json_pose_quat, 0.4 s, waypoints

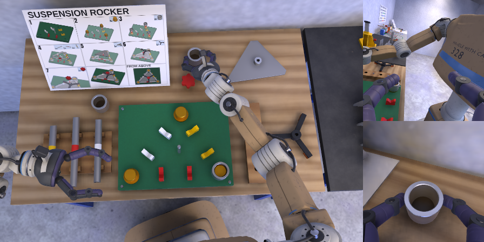R 689 -302 31, 82 -2 -57, -2 -100 0, 47, tips 0 -32 146, 0 32 147. L 346 84 333, -49 -87 -7, -83 45 33, 72, tips 0 45 146, 0 -44 147. Base. Camera 175 -52 1159, 26 -10 -96, -36 -93 0
{"right": {"position": [0.689, -0.302, 0.031], "rotation": [0.006, 0.887, -0.007, 0.462], "gripper": 0.047, "thumb": [0.000, -0.032, 0.146], "index": [0.000, 0.032, 0.147]}, "left": {"position": [0.346, 0.084, 0.333], "rotation": [0.639, 0.468, -0.562, 0.240], "gripper": 0.072, "thumb": [0.000, 0.045, 0.146], "index": [0.000, -0.044, 0.147]}, "base": [0.000, 0.000, 0.000]}

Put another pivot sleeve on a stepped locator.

{"right": {"position": [0.688, -0.303, 0.036], "gripper": 0.032, "thumb": [0.000, -0.011, 0.140], "index": [0.000, 0.003, 0.138]}, "left": {"rotation": [0.638, 0.468, -0.562, 0.240], "gripper": 0.073, "thumb": [0.000, 0.046, 0.145]}}
